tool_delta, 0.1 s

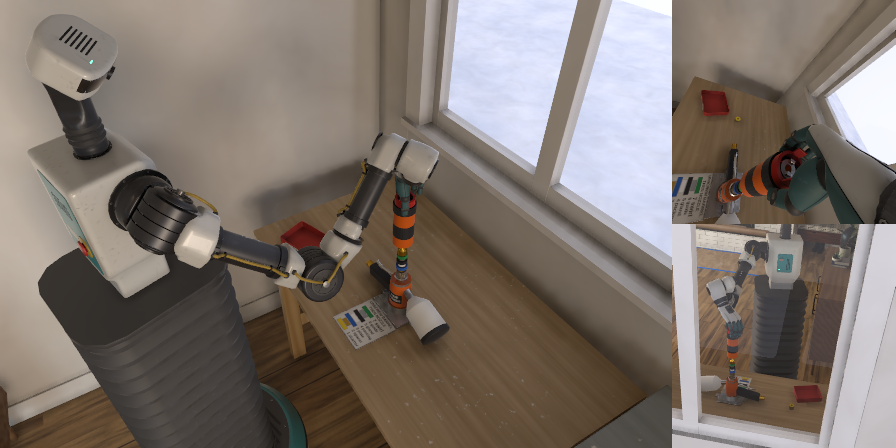R 123 814 986, 0 100 0, 1 0 100, 49, tips 14 15 124, 21 78 125, 4 80 126, -13 72 122, -27 74 109. Base. Camera 1213, -3 66 75, 100 5 0

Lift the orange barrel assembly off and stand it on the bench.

R527508487500500501485t504540488i499476495m501485497r501496499l500500500 B500500500
